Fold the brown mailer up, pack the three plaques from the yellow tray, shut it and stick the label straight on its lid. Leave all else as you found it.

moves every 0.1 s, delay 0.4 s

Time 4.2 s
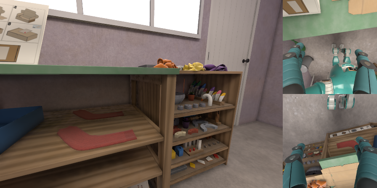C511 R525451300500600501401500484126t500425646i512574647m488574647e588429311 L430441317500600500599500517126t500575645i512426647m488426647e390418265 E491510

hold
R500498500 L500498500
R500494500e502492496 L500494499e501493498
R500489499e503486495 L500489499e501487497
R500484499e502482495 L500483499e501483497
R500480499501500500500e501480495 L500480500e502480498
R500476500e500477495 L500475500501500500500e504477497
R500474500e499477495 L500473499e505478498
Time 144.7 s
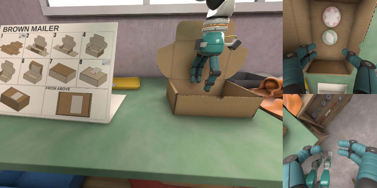C524 R615511261514596524567509426036t500473630i512526631m488526631e611451173 L546524340501600501497501400067t500542645i512457647m488458647e475440333 E546524

L441493503500471501500
L448491502499469501500
L460494516499474501500
L470496537500482501500
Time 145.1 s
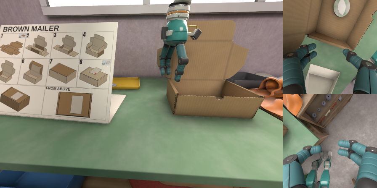C524 R615511261514596524567509426036t500473630i512526631m488526631e611452173 L519520341501600501530500405068t500543645i512458647m488458647e450433334 E546524

L473500549500490501500
L471503552e488508500
L469505548500499500500e490505499
L466507544500497500500
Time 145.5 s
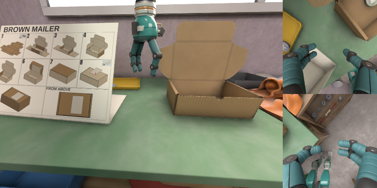C524 R615511261514596524567509426036t500473630i512526631m488526631e611452173 L502517346501600500561500421068t500543645i512458647m488458647e434433333 E546524

L464507538501490500500
L461506534501481500500
L461508524500476500500
L462511514500475500500
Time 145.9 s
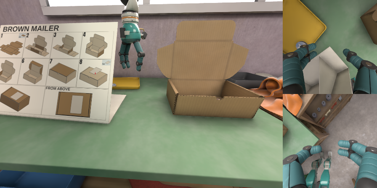C524 R615511261514596524567508426036t500473630i512526631m488526631e611451173 L489518367500600499567499426068t500543645i512458647m488458647e428436333 E546524

L463514508500474501500
L465514507501474501500
L477510504501483500500
L491504501500493500500
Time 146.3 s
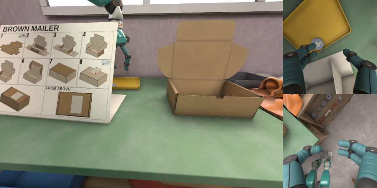C524 R615510261514596524567508426036t500473630i512526631m488526631e611451173 L470522380501600499587499451068t500543645i512458647m488458647e419441331 E546524

hold
hold
L501514501
L501527501e505509506
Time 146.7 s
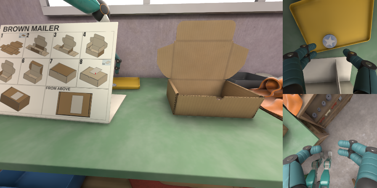C524 R615510261514596524567508426036t500473630i512526631m488526631e611451173 L460526382501600500597499475068t500543645i512458647m488458647e413443329 E546524

L500533501
L500530501
L501525500
L500518499
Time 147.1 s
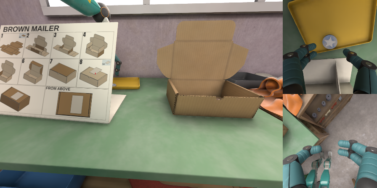C524 R615511261514596524567508426036t500473630i512526631m488526631e611451173 L460532382500600500597500475068t500543645i512458647m488458647e415445331 E546524

L500510500
hold
hold
hold
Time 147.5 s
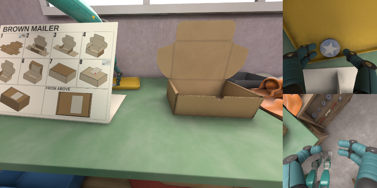C524 R615511261514596524567508426036t500473630i512526631m488526631e611451173 L460542382500600500597500475068t500543645i512458647m488458647e417447332 E546524

Lt500492500i500508500m500508500
Lt500488500i500512500m500512500
Lt500488500i500512500m500512500
Lt500489500i500512500m500511500
Lt500498500i500501500m500501500
Lt500494498i500504499m500504499
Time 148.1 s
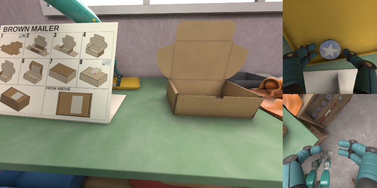C524 R615511261514596524567508426036t500473630i512526631m488526631e611451173 L460544382500600500597500475061t500539645i512461647m488461647e418448333 E546524

Lt500489497i500507498m500507498
hold
Lt500488497i500510498m500510498
hold
L500495500t500489498
L500487500
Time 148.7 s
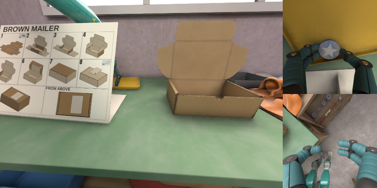C524 R615511261514596524567508426036t500473630i512526631m488526631e611451173 L460544382500600500597500475049t500533645i512466647m488467647e418448333 E546524

L500480500
L500479499
L500484500
L500492500
hold
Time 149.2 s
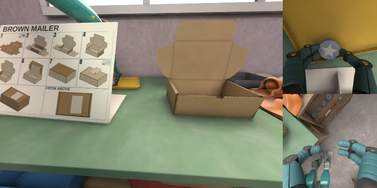C524 R615511261514596524567508426036t500473630i512526631m488526631e611451173 L460540382500600500597500475049t500533645i512467646m488468647e417447332 E546524

hold
L516485497500514500500
L532470493500528500500
L542469485500532500500
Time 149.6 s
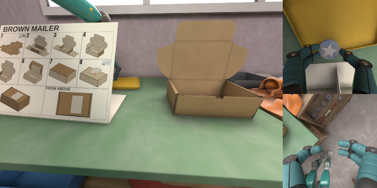C524 R615511261514596524567508426036t500473630i512526631m488526631e611451173 L460534382500600500597500475049t500533645i512467646m488468647e415446331 E546524

L544476478500529500500e518491504
L546481474500526500500e522490505
L546484470500522500500e522490505
L541488461e517493503
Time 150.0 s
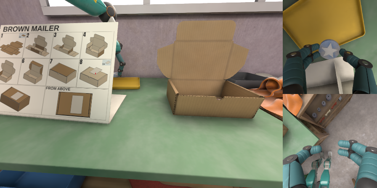C524 R615511261514596524567508426036t500473630i512526631m488526631e611451173 L471525379500600500584500446049t500533645i512467646m488468647e418444332 E546524

L535490453500501500500e512491502
L529495450e512491501
L529498451499501500500e516492502
L531503459499512500500e525496504
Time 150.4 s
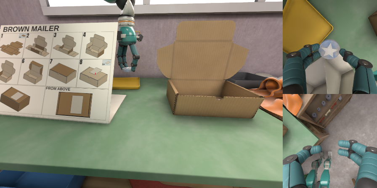C524 R615511261514596524567508426036t500473630i512526631m488526631e611451173 L491518365500600500564500423049t500533645i512467646m488468647e426440333 E546524

L535506471499522500500e531497505
L543506484500529499500
L552507493500532499500
L559507496499532500500
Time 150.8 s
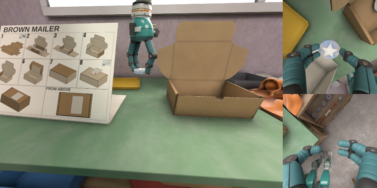C524 R615511261514596524567508426036t500473630i512526631m488526631e611452173 L504517345499600500560501420049t500533645i512467646m488468647e434437334 E546524

L560509496500530500500
L547521496500524499500
L530535498500516499500e534520498
L513544500500508499500e522521500
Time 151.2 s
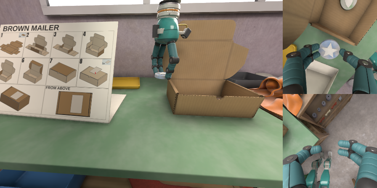C524 R615510261515596524567508426036t500473630i512526631m488526631e611451173 L525520341500600500519500402049t500533645i512467646m488468647e455438336 E546524

L503542501
L498533500
L500516501
L500509500
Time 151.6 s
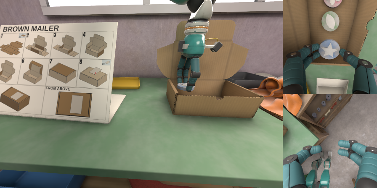C524 R615510261515596524567508426036t500473630i512526631m488526631e611451173 L540533340500600500493500400049t500533645i512467646m488468647e471447336 E546524

L499509500
hold
L500502500
hold
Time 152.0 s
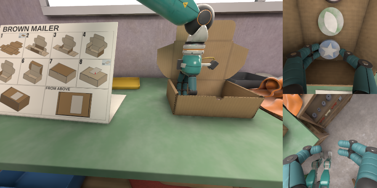C524 R615511261514596524567508426036t500473630i512526631m488526631e611451173 L540543340500600500493500400049t500533645i512467646m488468647e473452336 E546524

hold
L500500500
hold
hold
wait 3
